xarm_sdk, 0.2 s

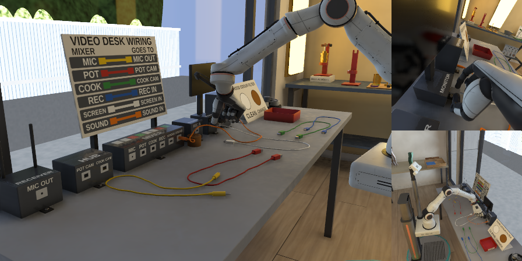R 757 71 32, 34 1 -94, 8 -100 2, 4, tips 22 49 154, 28 85 157, 9 64 89, -15 62 79, -31 59 72. Base. Camera -112 1173 372, 65 -72 -25, -74 -67 0
arm.set_servo_cartesian([757.2, 71.5, 32.4, 178.7, -20.0, 5.3])
arm.set_gripper_position(25)
arm.move_thumb(22.5, 48.9, 153.8)
arm.move_index(27.7, 84.5, 157.5)
arm.move_middle(9.3, 64.1, 89.2)
arm.move_ring(-14.8, 61.6, 78.8)
arm.move_little(-31.4, 59.4, 71.6)
base.move(0.0, 0.0, 0.0)

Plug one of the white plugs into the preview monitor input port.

arm.set_servo_cartesian([765.0, 74.9, 33.0, 178.6, -19.9, 5.7])
arm.set_gripper_position(0)
arm.move_thumb(26.7, 66.1, 146.3)
arm.move_index(29.3, 65.5, 147.1)
arm.move_middle(9.3, 64.0, 89.3)
arm.move_ring(-14.3, 61.4, 78.9)
arm.move_little(-30.6, 59.2, 71.7)
base.move(0.1, 0.1, 0.0)
